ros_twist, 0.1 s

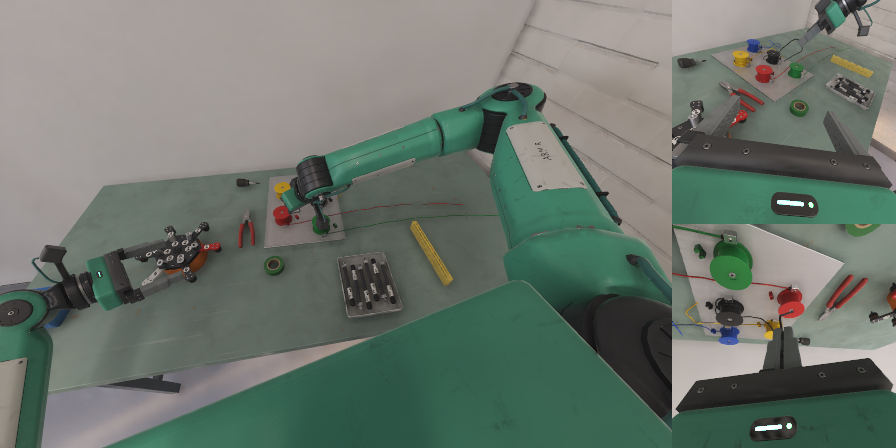R 608 -77 167, 54 17 -83, -32 95 -1, 2. L 511 249 189, 39 -87 -30, -91 -41 1, 110. Base. Head -20 50. Camera 127 -25 641, 60 -22 -77, -34 -94 0

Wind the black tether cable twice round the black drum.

right_twist: {linear: {x: -0.120, y: -0.265, z: -0.022}, angular: {x: -0.86, y: 0.04, z: 1.06}}
right_gripper: {position: 0.000}
left_twist: {linear: {x: 0.000, y: 0.000, z: 0.000}, angular: {x: 0.00, y: 0.00, z: 0.00}}
left_gripper: {position: 0.110}
cmd_vel: {linear: {x: 0.000, y: 0.000}, angular: {z: 0.00}}
head: {pan: 0.00, tilt: 0.00}
